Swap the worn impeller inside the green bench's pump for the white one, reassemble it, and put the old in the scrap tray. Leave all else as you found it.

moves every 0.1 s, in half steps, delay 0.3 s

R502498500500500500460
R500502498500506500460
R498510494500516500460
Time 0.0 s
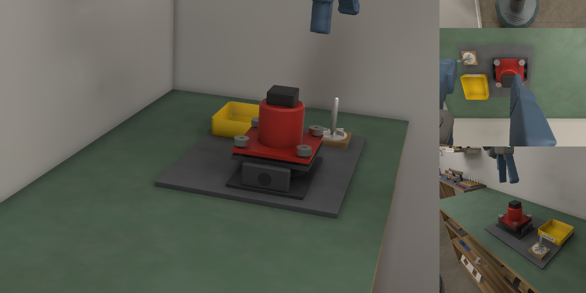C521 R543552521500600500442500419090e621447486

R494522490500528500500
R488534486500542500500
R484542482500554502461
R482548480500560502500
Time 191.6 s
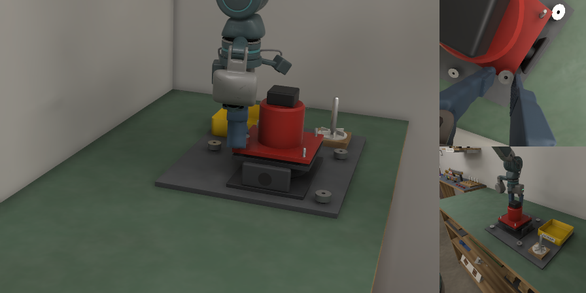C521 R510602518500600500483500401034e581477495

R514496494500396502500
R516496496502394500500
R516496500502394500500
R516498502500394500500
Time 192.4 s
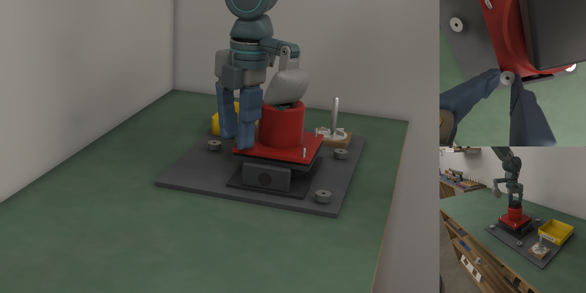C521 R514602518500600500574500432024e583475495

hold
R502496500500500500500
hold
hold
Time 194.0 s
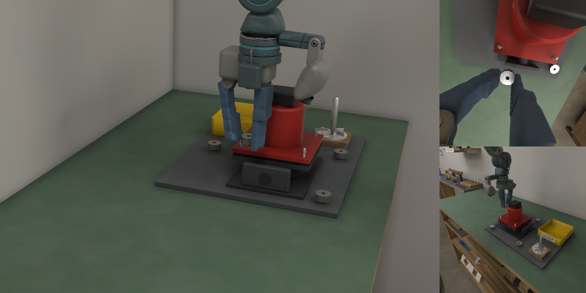C521 R517598503500600500590500457024e586469486

R506570476
R504562492500504502500
R504544498
R504526500
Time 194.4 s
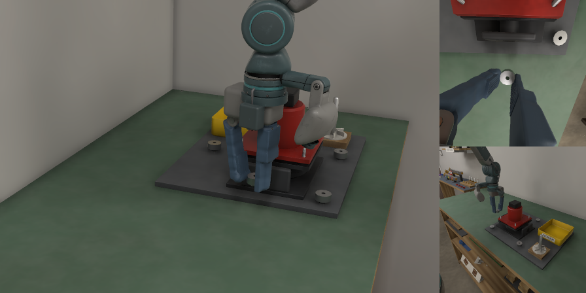C521 R519611489501600500582500443024e581474480

R502510500
hold
hold
R502502500500498500513
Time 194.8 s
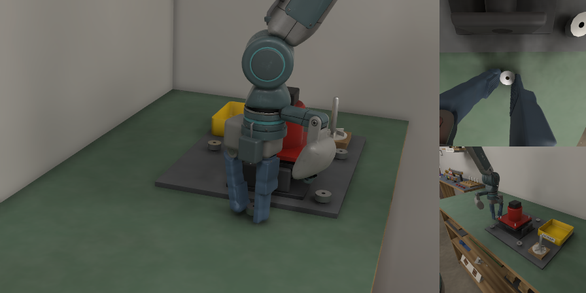C521 R519621487500600500581500442024e576480480

hold
hold
hold
hold
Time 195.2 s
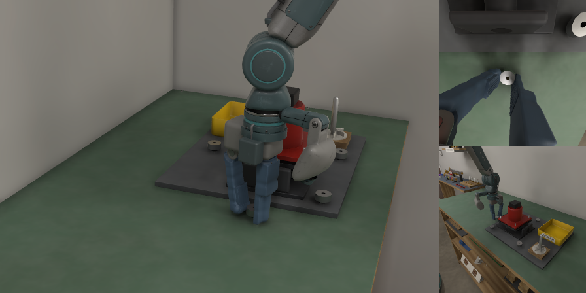C521 R519621487500600500581500442024e576480480

hold
R504498500
R506494498
R506492498
hold
R504496500
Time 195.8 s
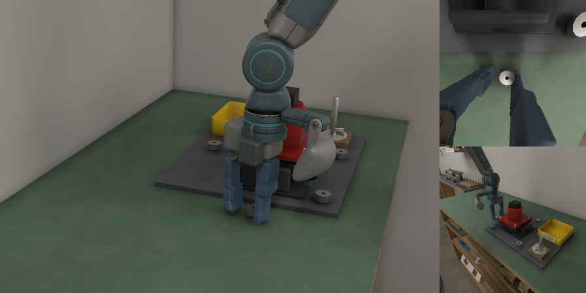C521 R519622487500600500582500442037e576480480

hold
hold
R502478500
R502458500
R502434500500502500500
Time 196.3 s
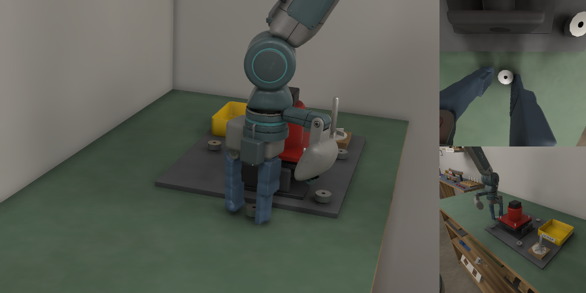C521 R520621487500600500582500442037e576480480

R504416502
R504402510500508500500
R508396522500520500524
R511402538498538500500
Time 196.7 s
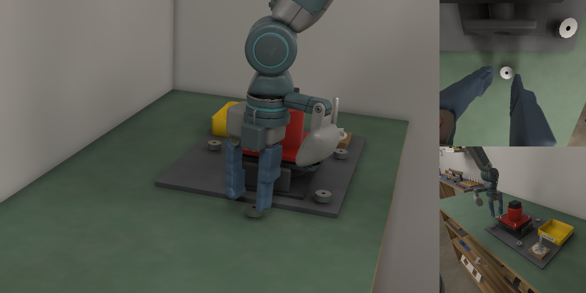C521 R520614487500600500581500442037e580475479

R515410554498554500500
R515418564500564498500
R517420568500568498500
R517422568500568500500
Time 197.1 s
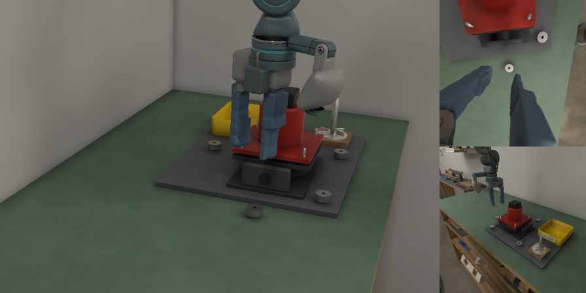C521 R521593491499600500571500430048e591464481

R517422568500568500500
R517422568502568498500
R517428566502566498500
R515456558500558500500
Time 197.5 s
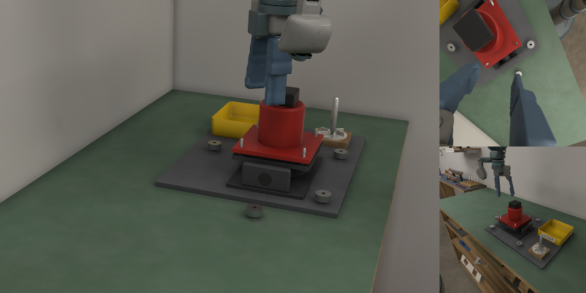C521 R524576505500600499530499405061e601457486

R513490548500550500500
R510534530500532500500
R506562514502512500500
R504564502502502500500
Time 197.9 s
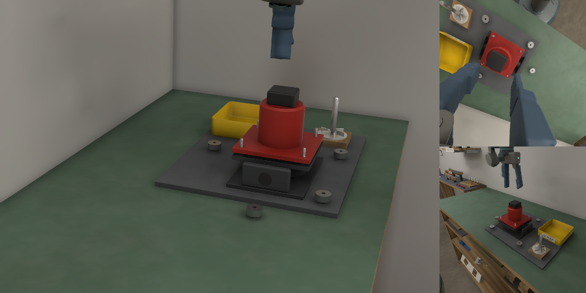C521 R527562519500600499482499402061e607454490

R502544500
R502522498
hold
hold
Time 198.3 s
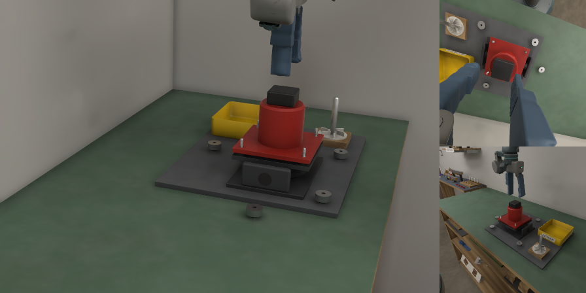C521 R528573524500600500468500405061e603457493

hold
hold
hold
hold
hold
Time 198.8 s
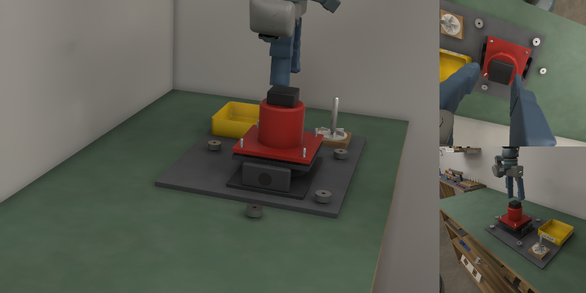C521 R528576523500600500468500405061e602458493

R502510500
R502522502
R502528502
R502528500
R504526498
R504518500
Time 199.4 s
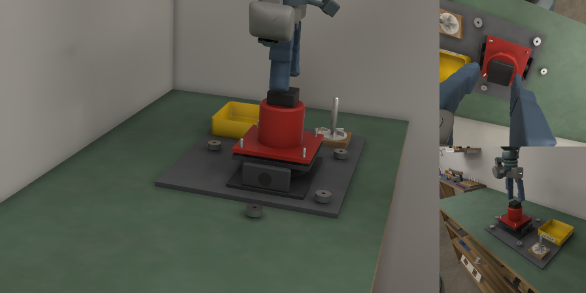C521 R528578523500600500468500405061e601459494

R504508502
R504502506
hold
hold
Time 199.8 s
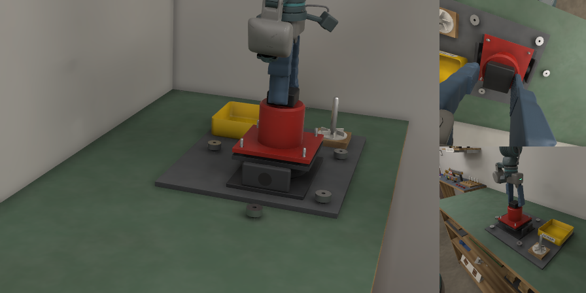C521 R528584524500600500468500405061e598461495

R504496500500500500460
R504496500500500500460
R502498500500500500460
hold
R502498500500500500460
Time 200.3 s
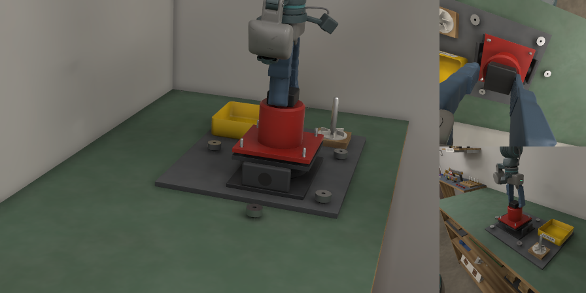C521 R528584524500600500468500405061e598461495

R502498500500500500490
R502496500500500500490
R502490500500500500490
R502480500
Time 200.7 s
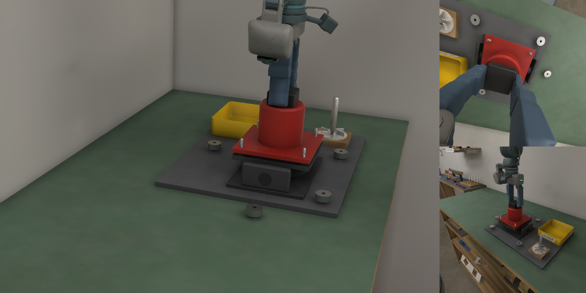C521 R528584524500600500468500405047e598462495

R504466500
R504452502
R504446500
R502438500
R502440500
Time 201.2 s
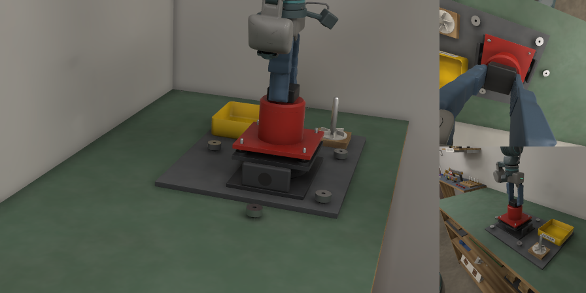C521 R528582524500600499468499405047e599461495

R502446502
R502458500
R502466500
R502476500
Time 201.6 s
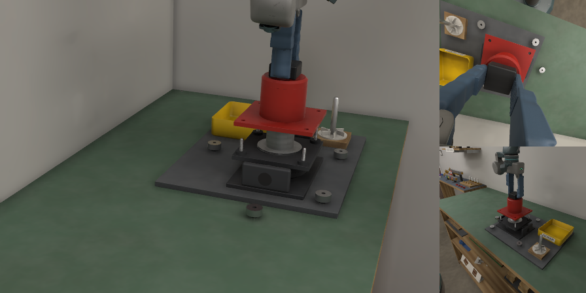C521 R528571524500600499468499405047e603457493

hold
hold
hold
hold
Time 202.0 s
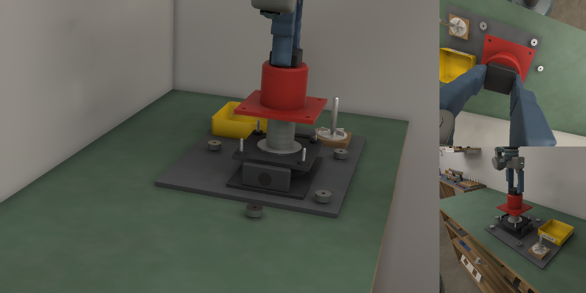C521 R528567524500600499468499405047e605456492

R502474500
R498460500
R484460500
R470472498
R450486497
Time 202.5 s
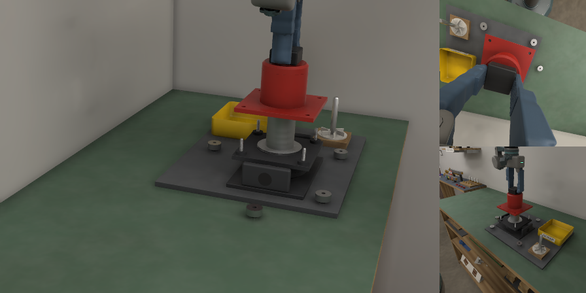C521 R527565524500600499468499405047e606456492

R436496495
R424502495
R416502495
R414502495
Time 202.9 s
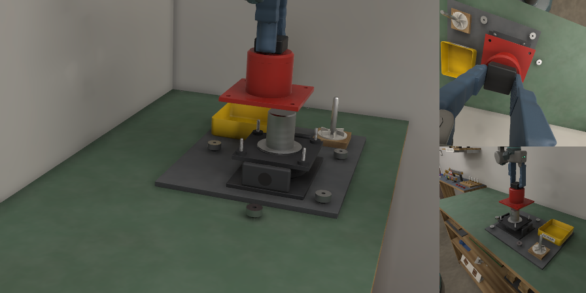C521 R519562524500600499468499405047e602458492

R416504493
R428504495
R442504497
R460516497
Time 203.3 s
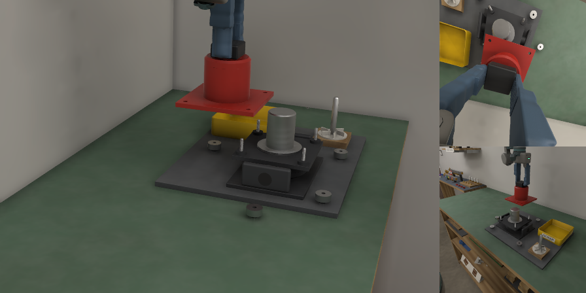C521 R500565523501600499468499405047e589469494

R474532498
R488548500
R500558502
R506570502
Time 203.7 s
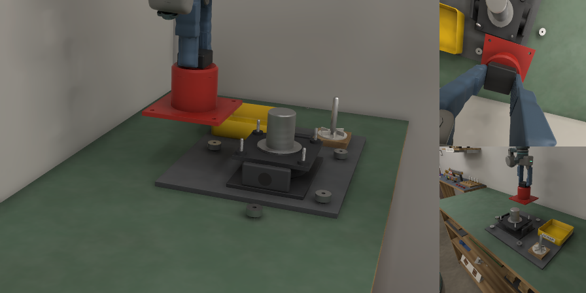C521 R488570522500600499468499405047e578481495

R506576502502502498500
R504568500
R504554500
R506532500
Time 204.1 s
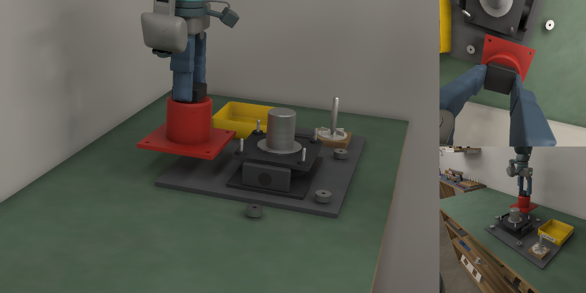C521 R487586522499600499468499405047e574487495

R506516500
R504502500
R504496500
hold
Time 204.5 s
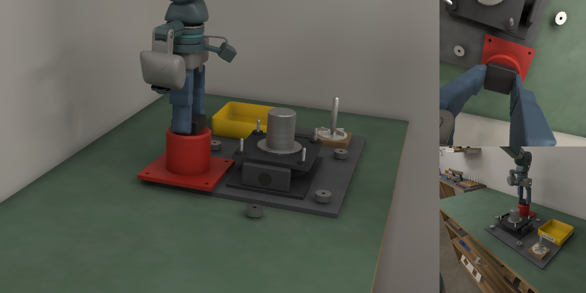C521 R487598522500600499467499405047e571493496

hold
R504504500500500500511
hold
hold
hold
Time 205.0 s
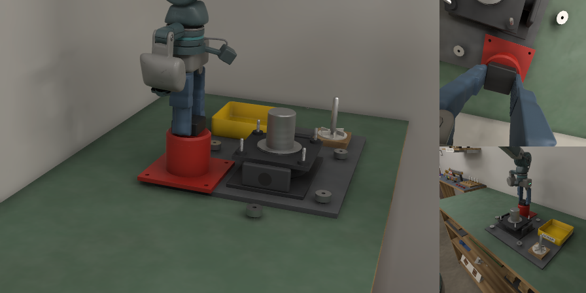C521 R487598522500600500468500405047e571494496

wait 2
R504494500
R502490496
R502488496
hold
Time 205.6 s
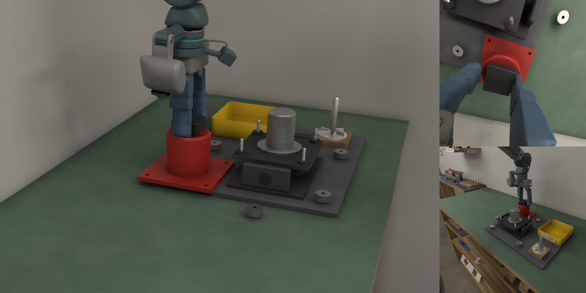C521 R487599522500600500468500405058e570494496

hold
hold
R502482500
R504464500
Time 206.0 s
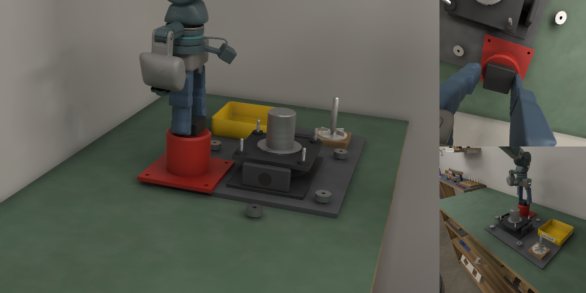C521 R487598521500600500468500405058e571494496

R506450500
R512448500500500500505
R524458502
R544472503
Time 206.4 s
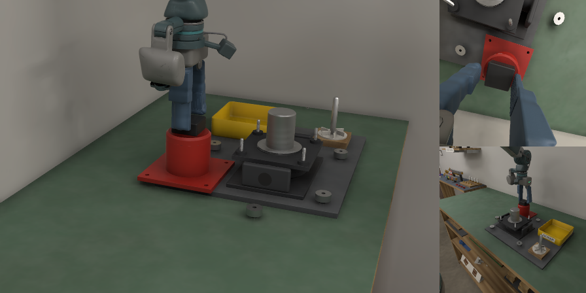C521 R487595521500600500467500405058e571492496

R568484505
R586492505
R598496506
R604496506
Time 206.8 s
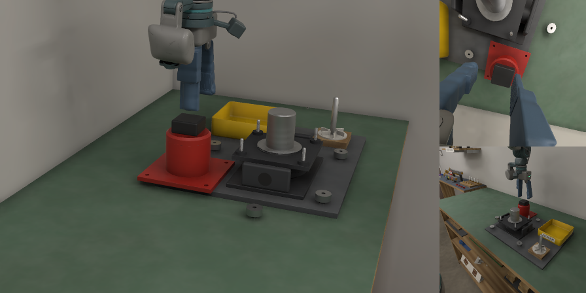C521 R492587521500600500468500405063e576484495

R602496508
R596496505
R574496505
R550498503
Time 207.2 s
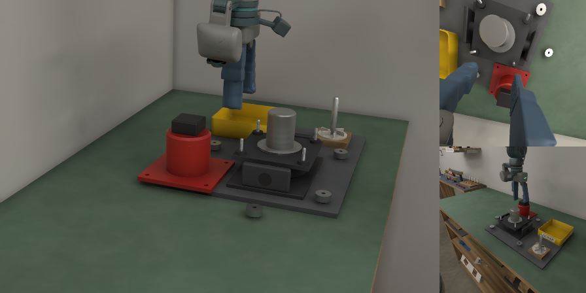C521 R511586522499600500468500405063e588470495

R524498500
R508498500
hold
hold
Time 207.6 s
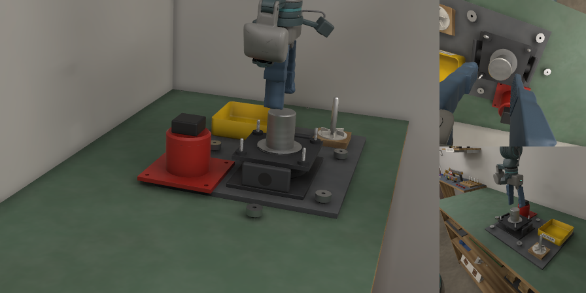C521 R527586523499600500468500405063e597462495

R502510500
R504526500500498500500
R502538500
R502540500
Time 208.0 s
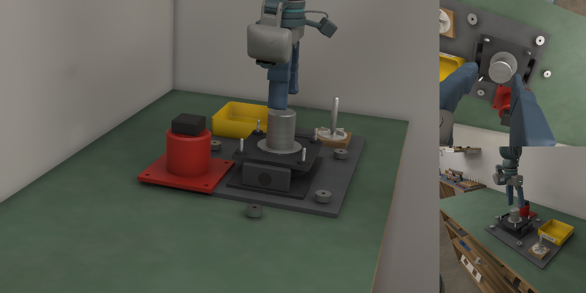C521 R528586523500600500468500405063e597462495

R502532498
R504522500
R504510502
R504502506
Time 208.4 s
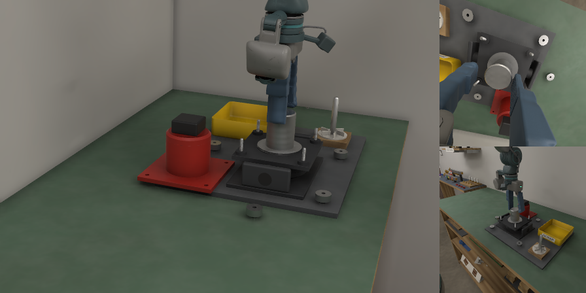C521 R527593523500600500468500405063e594465496

hold
hold
hold
R504498500500500500460
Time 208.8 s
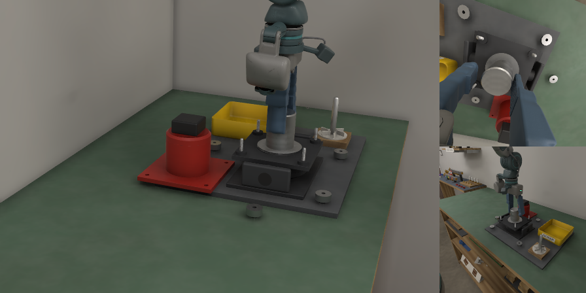C521 R528597524500600500468500405063e592467497

R504498500500500500460
R504496500500500500460
R502496500500500500460
R502496500500500500490
R502496500500500500490
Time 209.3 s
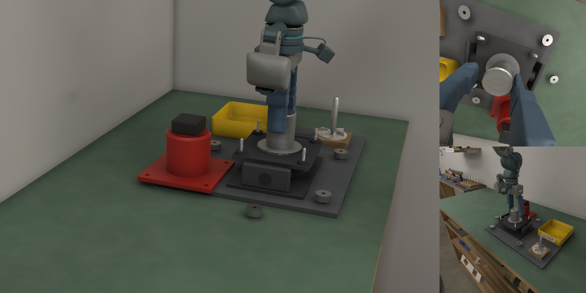C521 R528597524500600500468500405056e592467497

R502490500500500500490
R502480500
R502468500
R504456500
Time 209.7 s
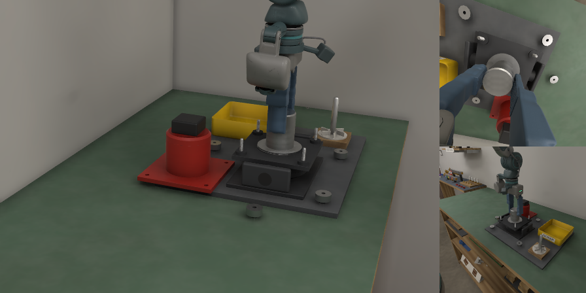C521 R528597524500600500468500405049e592467497

R504448500
R502444500
R502450500
R502458500
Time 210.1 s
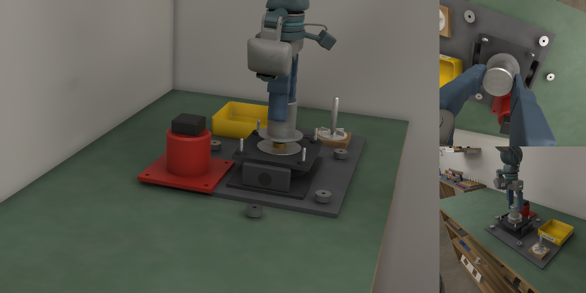C521 R528590524500600500468500405049e595464496

R502472500
hold
R502494500
hold
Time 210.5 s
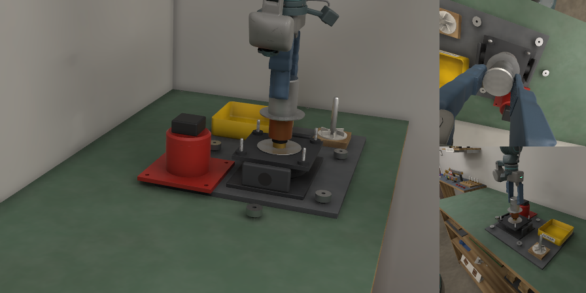C521 R528581524500600500468500405049e599460494

hold
R504478500
R504460496
R506456484
R508468468
